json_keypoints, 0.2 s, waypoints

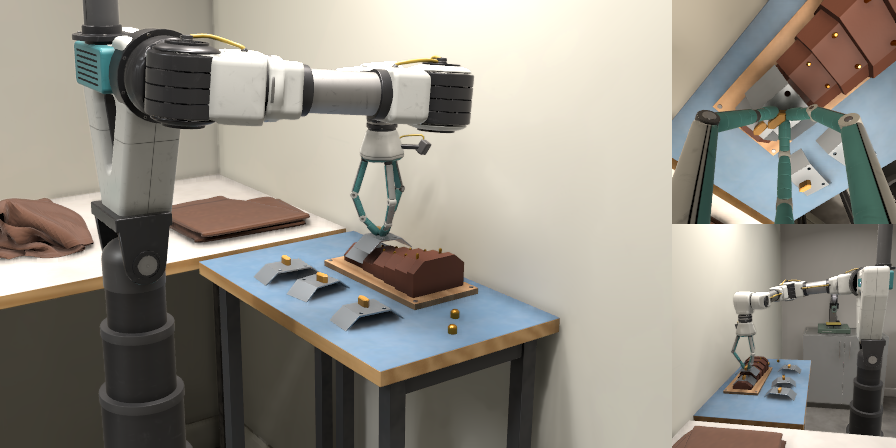R 530 63 938, 0 0 -100, -95 -32 0, 7, tips 0 -14 199, 6 4 198, -6 4 198. Camera -468 -1450 1486, 49 83 -28, 86 -51 -1
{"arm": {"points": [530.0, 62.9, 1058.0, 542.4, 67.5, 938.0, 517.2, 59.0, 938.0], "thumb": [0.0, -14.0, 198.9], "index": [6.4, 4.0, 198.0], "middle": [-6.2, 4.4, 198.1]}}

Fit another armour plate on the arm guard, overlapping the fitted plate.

{"arm": {"points": [530.7, 62.3, 1055.1, 540.3, 65.8, 935.1, 521.4, 59.1, 935.1], "thumb": [0.0, 0.2, 194.6], "index": [-4.0, -5.8, 192.9], "middle": [2.1, -9.4, 193.0]}}
